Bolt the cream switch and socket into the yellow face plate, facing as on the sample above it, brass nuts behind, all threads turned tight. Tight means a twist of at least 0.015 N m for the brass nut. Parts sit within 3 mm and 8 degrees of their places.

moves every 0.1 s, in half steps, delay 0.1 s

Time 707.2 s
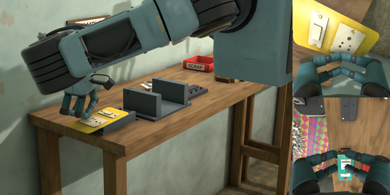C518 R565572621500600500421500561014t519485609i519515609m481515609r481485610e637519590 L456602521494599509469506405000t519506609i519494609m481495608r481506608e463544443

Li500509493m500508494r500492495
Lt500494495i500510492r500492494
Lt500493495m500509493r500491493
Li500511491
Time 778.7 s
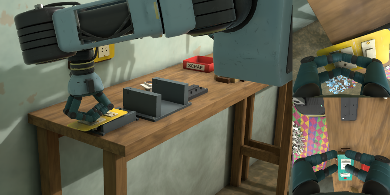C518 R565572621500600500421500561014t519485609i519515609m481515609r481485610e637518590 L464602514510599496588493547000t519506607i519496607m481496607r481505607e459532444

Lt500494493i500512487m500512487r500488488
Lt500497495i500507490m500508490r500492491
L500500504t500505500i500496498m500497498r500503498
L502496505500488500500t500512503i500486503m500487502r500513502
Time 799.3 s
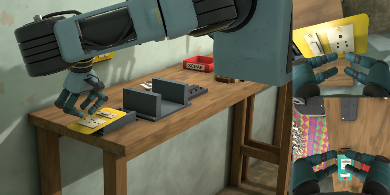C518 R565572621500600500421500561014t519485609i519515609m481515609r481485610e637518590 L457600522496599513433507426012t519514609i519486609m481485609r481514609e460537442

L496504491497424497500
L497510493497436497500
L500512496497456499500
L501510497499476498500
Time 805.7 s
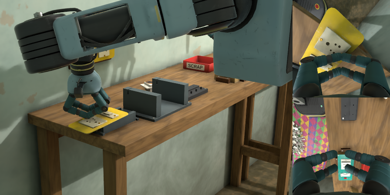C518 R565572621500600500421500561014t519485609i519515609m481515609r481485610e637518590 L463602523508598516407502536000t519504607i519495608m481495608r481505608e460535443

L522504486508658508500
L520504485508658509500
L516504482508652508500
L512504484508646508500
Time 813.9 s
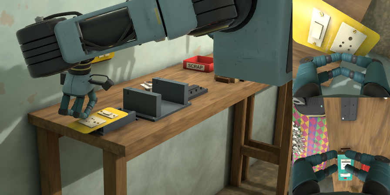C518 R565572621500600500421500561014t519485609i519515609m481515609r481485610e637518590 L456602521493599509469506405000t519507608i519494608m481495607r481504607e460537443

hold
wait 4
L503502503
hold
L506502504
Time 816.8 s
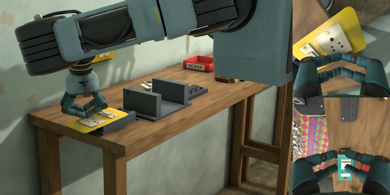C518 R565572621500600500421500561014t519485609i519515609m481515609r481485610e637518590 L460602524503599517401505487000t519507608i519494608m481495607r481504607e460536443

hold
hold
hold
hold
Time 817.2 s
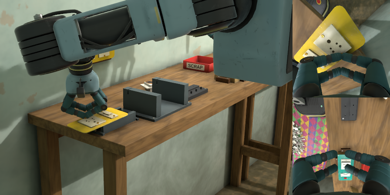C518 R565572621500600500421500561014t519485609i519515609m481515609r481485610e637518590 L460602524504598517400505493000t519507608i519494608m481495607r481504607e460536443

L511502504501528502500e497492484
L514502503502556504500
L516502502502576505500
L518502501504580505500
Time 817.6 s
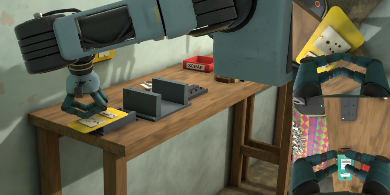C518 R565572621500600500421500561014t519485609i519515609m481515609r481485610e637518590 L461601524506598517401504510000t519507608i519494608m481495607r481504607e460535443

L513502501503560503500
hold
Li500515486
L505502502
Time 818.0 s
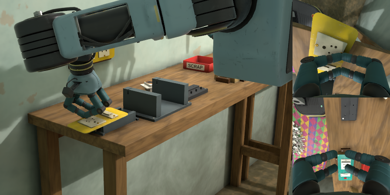C518 R565572621500600500421500561014t519485609i519515609m481515609r481485610e637518590 L463602524509598516408502539000t519506608i519496608m481495607r481504607e460535443

hold
hold
L504500500
L502500499
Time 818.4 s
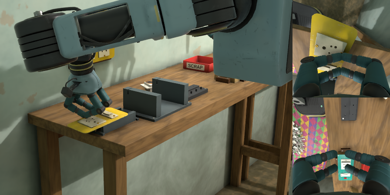C518 R565572621500600500421500561014t519485609i519515609m481515609r481485610e637518590 L463601524509598516409502541000t519506608i519496608m481495607r481504607e460535443

hold
Lt500492494i500511490m500512490r500488490
Lt500495496i500508494m500508494r500492494
Lt500496497i500506495m500507495r500493495
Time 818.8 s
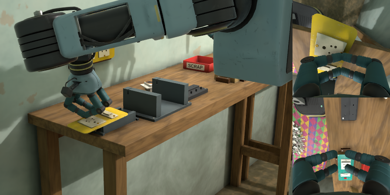C518 R565572621500600500421500561014t519485609i519515609m481515609r481485610e637518590 L463601524509598516409502540000t519506608i519496608m481495608r481505608e460535443

hold
Lm500508495
Lt500495497i500507494m500508494r500492494
Lt500498498i500504496m500505496r500496496
Lt500504500i500496499m500497499r500503499
Lt500508501i500491501m500492501r500508501
Lm500492501r500508501
hold
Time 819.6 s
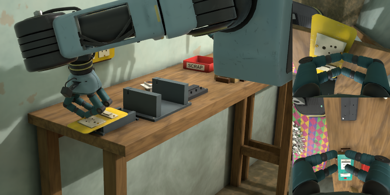C518 R565572621500600500421500561014t519485609i519515609m481515609r481485610e637518590 L462601524509598516409502540007t519512608i519489608m481489609r481511609e460535443

hold
hold
L503500501500498500500
L501496502498486501500
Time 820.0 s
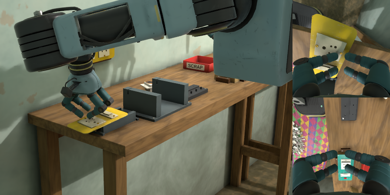C518 R565572621500600500421500561014t519485609i519515609m481515609r481485610e637518590 L462601524509598516408502540012t519514609i519486609m481486609r481514609e460535443

L498490501497472499500
L498490501499474498500
hold
hold
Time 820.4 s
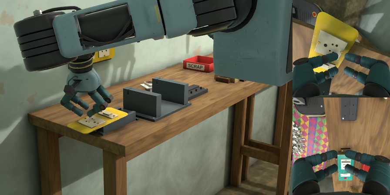C518 R565572621500600500421500561014t519485609i519515609m481515609r481485610e637518590 L462600524508598517404503528012t519514609i519486609m481486609r481514609e460534442

hold
hold
L503470501497510503500t500506500i500494500m500494500r500506500
L506442499493524505500t500515504i500485504m500485504r500515504
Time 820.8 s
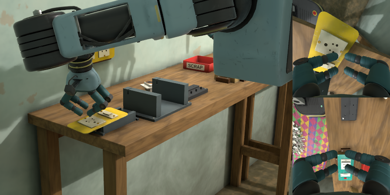C518 R565572621500600500421500561014t519485609i519515609m481515609r481485610e637518590 L462598524508598516405502530016t519517609i519484609m481484609r481516609e460534442

L517438495492542508500t500525516i500472519m500473519r500528519
L531458486489556509500t500533521i500463521m500463521r500537521
L543480479489560509500i500470517
L544494476490556511500
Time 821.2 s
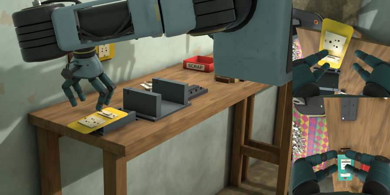C518 R565572621500600500421500561014t519485609i519515609m481515609r481485610e637518590 L465591522506599510415500553080t519548629i519452629m481452629r481548629e459530444

L533500481492540508500t500507502m500493502
L521502489
hold
hold
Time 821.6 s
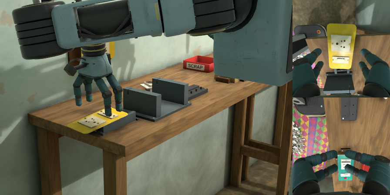C518 R565572621500600500421500561014t519485609i519515609m481515609r481485610e637518590 L469591519504600506426499567094t519555631i519445631m481445631r481555631e459529444

hold
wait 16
L503526503500502500500
L504550505502504499500
L504558505
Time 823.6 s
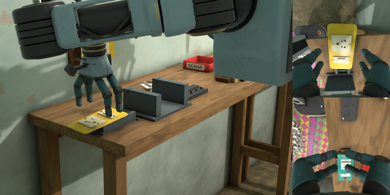C518 R565572621500600500421500561014t519485609i519515609m481515609r481485610e637518590 L469594519505600506426500567094t519555631i519445631m481445631r481555631e459531444

L503548503
L503530501
hold
hold
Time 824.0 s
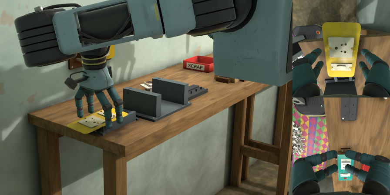C518 R565572621500600500421500561014t519485609i519515609m481515609r481485610e637518590 L469600520505600506427499568094t519555631i519445631m481445631r481555631e460533444

hold
hold
Lt500493500i500506500m500506500r500494500
Lt500496500i500503500m500502500r500497500
Lt500494501i500508501m500508501r500491501
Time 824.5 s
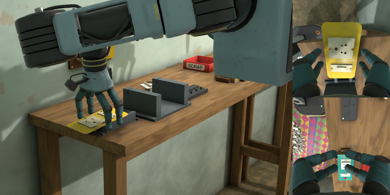C518 R565572621500600500421500561014t519485609i519515609m481515609r481485610e637518590 L469600520505600506427499568087t519551631i519448631m481448631r481552631e460533444

Lt500494500i500505500m500505500r500495500
Li500505500r500495500
Li500504500m500503500r500496500
Lt500501500i500499500m500504500r500496499
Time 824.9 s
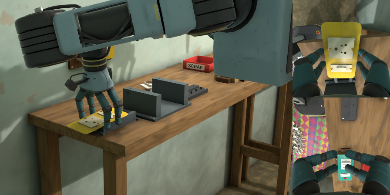C518 R565572621500600500421500561014t519485609i519515609m481515609r481485610e637518590 L469600520505600506427499568079t519547631i519452631m481453631r481547631e460533444

Lt500498500i500502500m500502500r500498500
Lt500494500i500508500m500507500r500493500
Lt500490500i500514500m500513500r500487500
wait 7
L503496501
L503490503
L503484503
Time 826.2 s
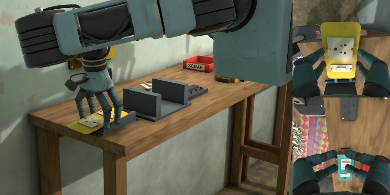C518 R565572621500600500421500561014t519485609i519515609m481515609r481485610e637518590 L469599520505600506427499568075t519545631i519453631m481454631r481545631e460533444

L503478501
L503472501e495482474
L503464501500506500500e494474476
L503456501498536501500e495474483
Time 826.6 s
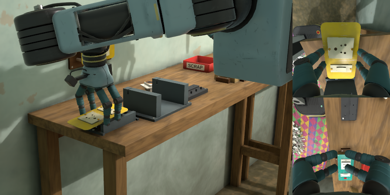C518 R565572621500600500421500561014t519485609i519515609m481515609r481485610e637518590 L469596520505600507427499568075t519545631i519453631m481454631r481545631e459531444

L503450503498570501500
L504446505497598503500
L507446506499610503500
L515450513499614503500
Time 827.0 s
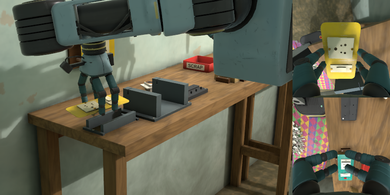C518 R565572621500600500421500561014t519485609i519515609m481515609r481485610e637518590 L470587520506600503465499593075t519545631i519453631m481454631r481545631e458527446

L523458523499616503500
L531472532499616503500
L538484538499616503500
L542492541499616503500
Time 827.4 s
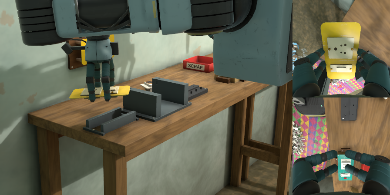C518 R565572621500600500421500561014t519485609i519515609m481515609r481485610e637518590 L473581523505600499520500598075t519545631i519453631m481454631r481545631e459524453

L544498540502616504500
L544500542503616503500
L544500542503616503500
L544500542503616501500
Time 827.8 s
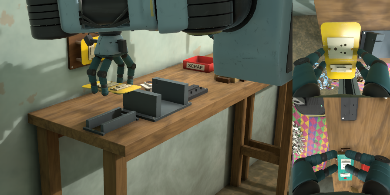C518 R565572621500600500421500561014t519485609i519515609m481515609r481485610e637518590 L480581530502600497580500559075t519545631i519453631m481454631r481545631e461524462

L543500542503616501500
L543502542503616501500
L543502542504616500500
L544502540504616500500
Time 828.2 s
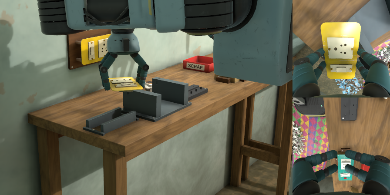C518 R565572621500600500421500561014t519485609i519515609m481515609r481485610e637518590 L487581537500600498600500499075t519545631i519453631m481454631r481545631e464523469

L545502544504612498500
L556500552502594499500
L567502564502572499500
L579506577502544499500
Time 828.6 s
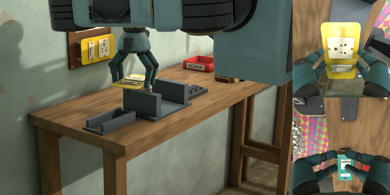C518 R565572621500600500421500561014t519485609i519515609m481515609r481485610e637518590 L495581545500600499585500447075t519545631i519453631m481454631r481545631e469523478

L584510583
L576512574
L560514557
L538512536
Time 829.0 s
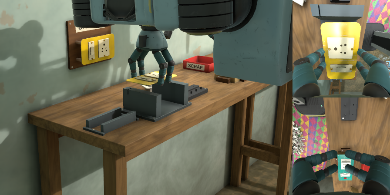C518 R565572622500600500421500561014t519485609i519515609m481515609r481485610e637518590 L506582555500600499579499439075t519545631i519453631m481454631r481545631e479524490

hold
hold
hold
hold
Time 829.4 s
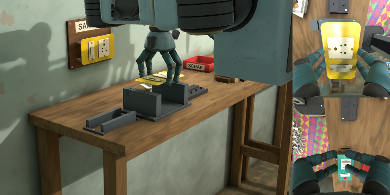C518 R565572621500600500421500561014t519485609i519515609m481515609r481485610e637518590 L509583558500600500579500439075t519545631i519453631m481454631r481545631e481525491

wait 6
L502502504
hold
hold
hold
L503504503501502502500
L503508503503502501500
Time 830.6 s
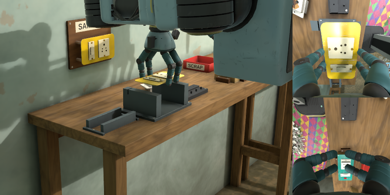C518 R565572621500600500421500561014t519485609i519515609m481515609r481485610e637518590 L509583558500600500579500439075t519545631i519453631m481454631r481545631e481525491

L503512501504504500500
L503516501504502500500
L501516502
L502516504
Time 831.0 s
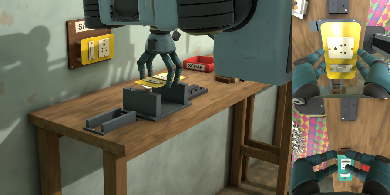C518 R565572621500600500421500561014t519485609i519515609m481515609r481485610e637518590 L509585558500600502578502438075t519545631i519453631m481454631r481545631e481526491

L503516503
L503518503
L503518501
L501516502
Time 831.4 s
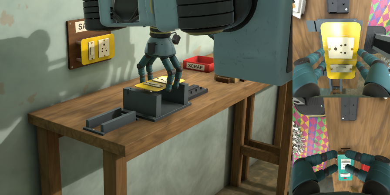C518 R565572621500600500421500561014t519485609i519515609m481515609r481485610e637518590 L509588558500600502578502438075t519545631i519453631m481454631r481545631e481527491

L501516502
L502514504
hold
hold
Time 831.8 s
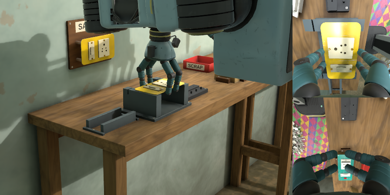C518 R565572621500600500421500561014t519485609i519515609m481515609r481485610e637518590 L509590558500600502578502438075t519545631i519453631m481454631r481545631e481528491

hold
Lt500493500i500511500m500510500r500490500
Lt500497500i500505500m500504500r500496500
Lt500501500i500499500m500499500r500501500
Lt500503500i500497500m500497500r500503500
Lt500505500i500495500m500495500r500505500
Lt500508500i500492500m500492500r500508500
Lt500506500i500496500m500495500r500506500
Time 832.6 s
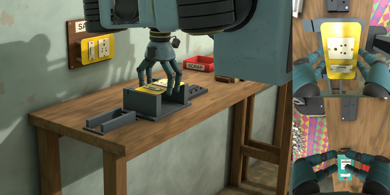C518 R565572621500600500421500561014t519485609i519515609m481515609r481485610e637518590 L509590558500600502578502438085t519550631i519449631m481449631r481550631e481528491

Lm500498500
Lr500501500
L501496502
L502488504
L503476503
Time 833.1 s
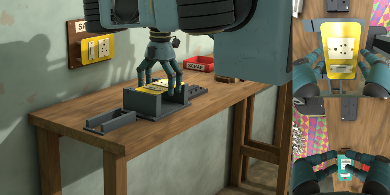C518 R565572621500600500421500561014t519485609i519515609m481515609r481485610e637518590 L509589558500600502578502438090t519553631i519447631m481447631r481553631e481527490

L503462501
L496436482
L488410453
L476408419498500501500
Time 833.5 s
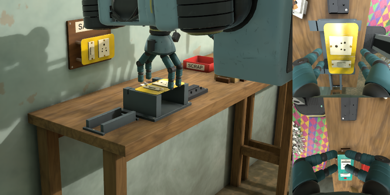C518 R565572622500600500421500561014t519485609i519515609m481515609r481485610e637518590 L509582557500600503578502438090t519553631i519447631m481447631r481553631e478523488

L466424388
L459446367496500500500
L456462355
L457474353
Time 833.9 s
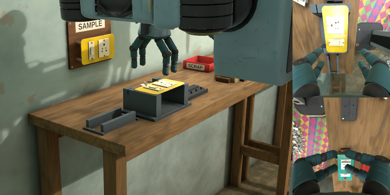C518 R565572621500600500421500561014t519485609i519515609m481515609r481485610e637518590 L502569536500600503578502438090t519553631i519447631m481447631r481553631e466518473

L460478358494500501500
L467484379
L476486406
L487492440
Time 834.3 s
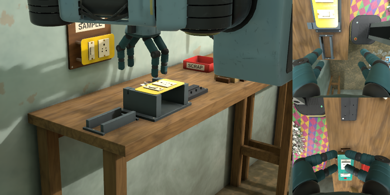C518 R565572621500600500421500561014t519485609i519515609m481515609r481485610e637518590 L495566516500600502578501438090t519553631i519447631m481447631r481553631e459517454

L495498467
L499500487
hold
hold
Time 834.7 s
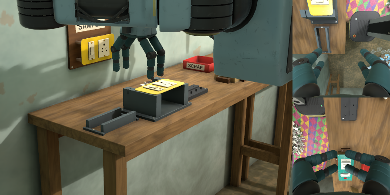C518 R565572621500600500421500561014t519485609i519515609m481515609r481485610e637518590 L494565511500600500578501438090t519553631i519447631m481447631r481553631e458517450

hold
hold
hold
hold
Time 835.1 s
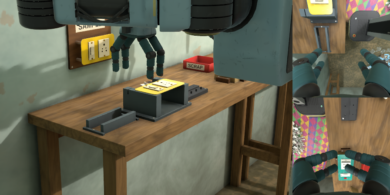C518 R565572621500600500421500561014t519485609i519515609m481515609r481485610e637518590 L494565511500600500578500438090t519553631i519447631m481447631r481553631e458517450

hold
hold
hold
hold
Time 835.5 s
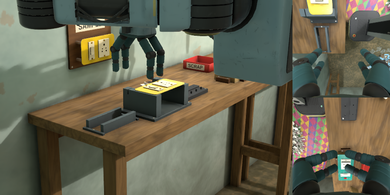C518 R565572621500600500421500561014t519485609i519515609m481515609r481485610e637518590 L494565511500600500578500438090t519553631i519447631m481447631r481553631e458517450

done
